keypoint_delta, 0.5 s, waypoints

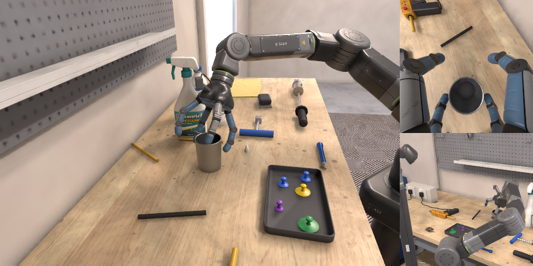R -15 330 612, -37 77 -52, -26 45 86, 115, tips 0 -64 147, 63 0 147, 0 68 147, -68 0 147. Camera 1332, -3 46 89, 100 6 0

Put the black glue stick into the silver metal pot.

R500454464467514529506494504t500511500i477500500m500492500r523500500
